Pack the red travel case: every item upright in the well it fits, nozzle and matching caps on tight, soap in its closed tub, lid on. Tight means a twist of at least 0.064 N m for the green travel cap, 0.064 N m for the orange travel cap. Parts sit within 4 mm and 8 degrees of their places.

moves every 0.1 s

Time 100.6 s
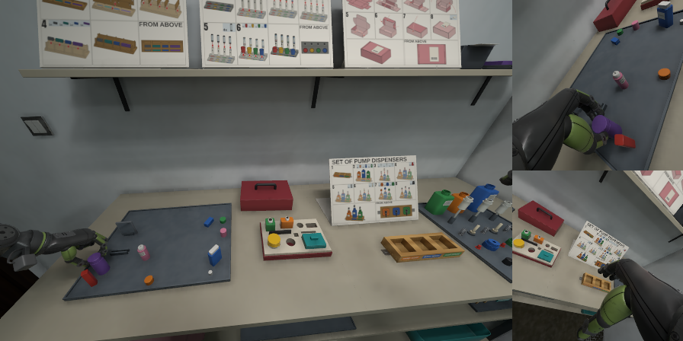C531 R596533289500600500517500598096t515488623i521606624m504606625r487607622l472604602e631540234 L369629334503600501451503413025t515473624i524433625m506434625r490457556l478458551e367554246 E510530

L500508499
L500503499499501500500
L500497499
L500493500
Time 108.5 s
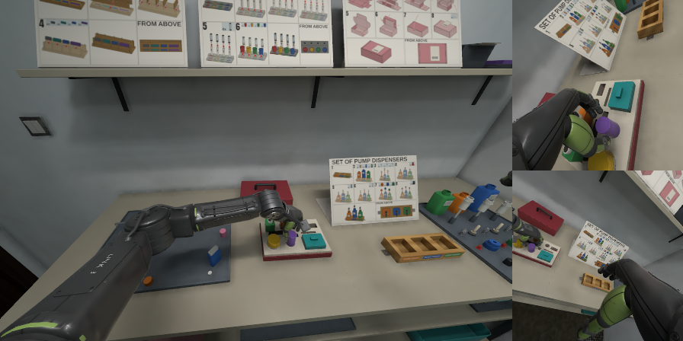C531 R596533289500600500517500598096t515488623i521606624m504606625r487607622l472604602e631540232 L532625355504600500430503429040t515481624i524425625m506425625r490460566l479461559e439578317 E510530

L488482497
L472486494500501500500
L457489491500502501500t500495500i500505500m500505500
L446493489
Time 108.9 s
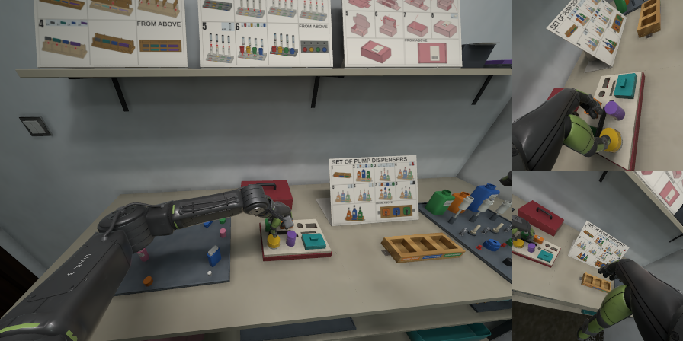C531 R596533289500600500517500598096t515488623i521606624m504606625r487607622l472604602e631540232 L519620353503600501428503430035t515479624i524428625m506428625r490460566l479461559e427576316 E510530

L441495488500502500500t500495500i500505500m500505500e447494483
L438498487t500496500i500504500m500504500e444492477
L438499487499502501500t499500500i500501500m500501500
L438499486499502501500t500493498i499503499m500503499r500500499l500499499
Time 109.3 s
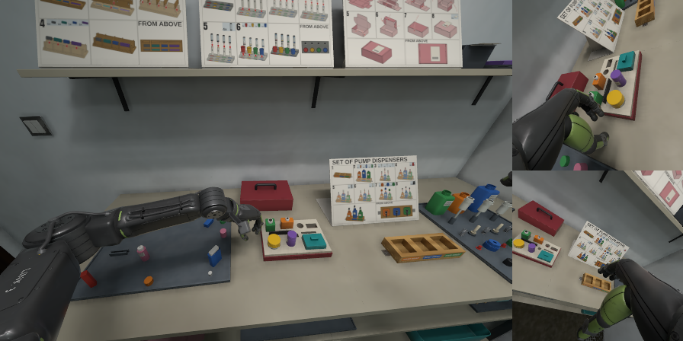C531 R596533289500600500517500598096t515488623i521606624m504606625r487607622l472604602e631541232 L493619347503600501427502432028t515475624i524432625m506432625r490460566l479461559e404573306 E510530

L439499487499502500500t500498500i500501500m500501500r500500501l500499500
L438500487499502501500t501493498i500504499m500503499r500500499
L439500487500503501500t501486497i499507499m500507498r500500497l500500498
L439499487t500503501i500499501m500499501r500500501l500501500
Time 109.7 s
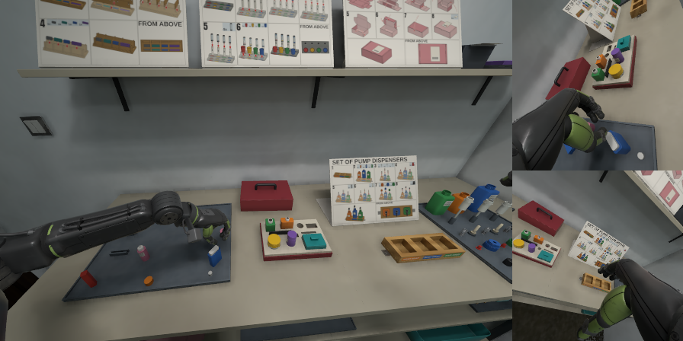C531 R596533289500600500517500598096t515488623i521606624m504606625r487607622l472604602e632541232 L466619342502600501424502435011t516464622i523438624m506438624r490460564l478461558e384569288 E510530

L439499487499502500500t500499500i500501500m500501500r500500501
L439499487499502501500t499509502i501496501m500496501r500500502
L439499488500502501500
L439499487500502501500m500498501
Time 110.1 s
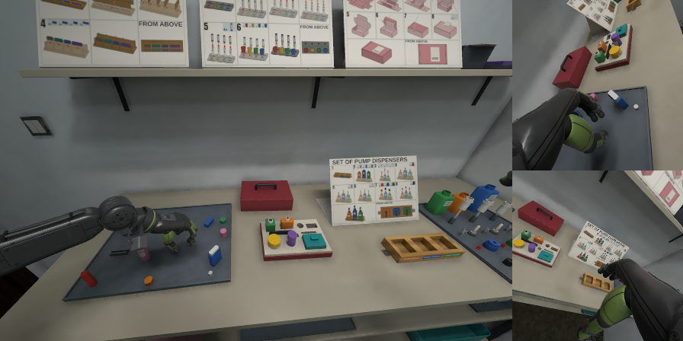C531 R596533289500600500517500598096t515488623i521606624m504606625r487607622l472604602e632541233 L439619337502600500422501437023t515472624i524434625m506434625r490460566l478462559e372562268 E510530

L439499487500502501500
L439499487500502501500
L440499487499502501500
L439499487499502501500e496491473
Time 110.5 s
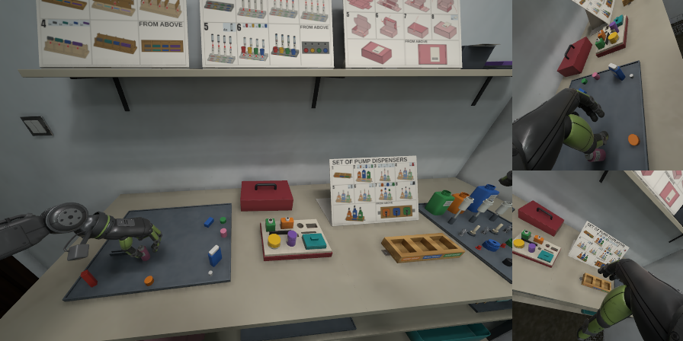C531 R596533289500600500517500598096t515488623i521606624m504606625r487607622l472604602e632541233 L413619332501600499421500439024t515473624i524434626m506434625r490460566l478462559e368554252 E510530

L440500487500503501500e498495477
L440500487
L440501486499502501500
L442503487500502501500
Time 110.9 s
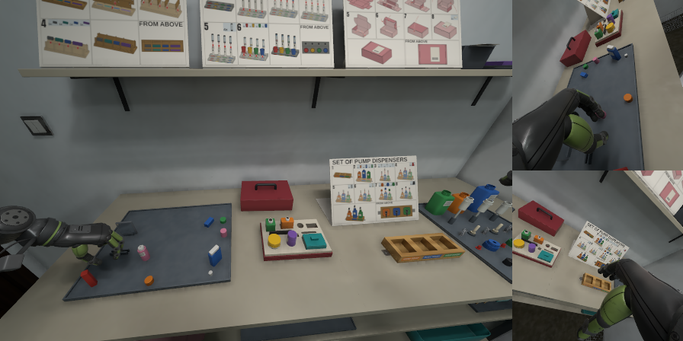C531 R596533289500600500517500598096t515488623i521606624m504606625r487607622l472604602e632541233 L386619326501600500419500441024t515473624i524434626m506434625r490460566l478462559e368552243 E510530

L447507488500502501500
L459511491500502501500
L473513494
L487509497
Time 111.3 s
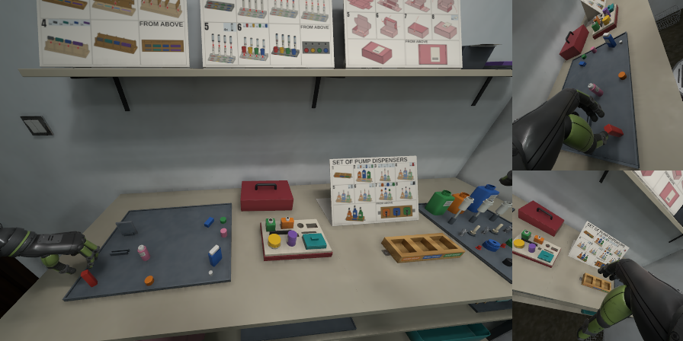C531 R596533289500600500517500598096t515488623i521606624m504606625r487607622l472604602e632541233 L370624323500600500418500443024t515473624i524434626m506434625r490460566l478462559e368553244 E510530

hold
hold
hold
hold
hold
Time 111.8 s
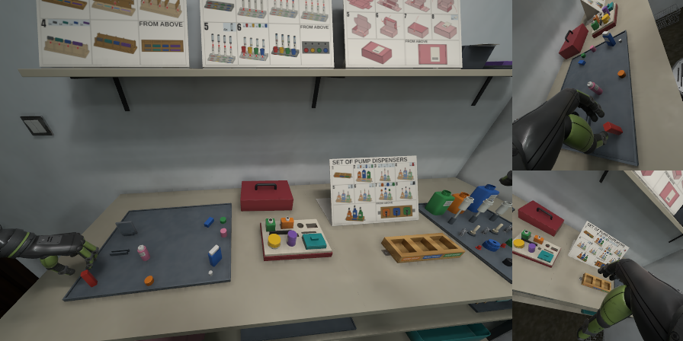C531 R596533289500600500517500598096t515488623i521606624m504606625r487607622l472604602e632541233 L370625323500600500418500443024t515473624i524434626m506434625r490460566l478462559e368553245 E510530

hold
L502499500
hold
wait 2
L501508498
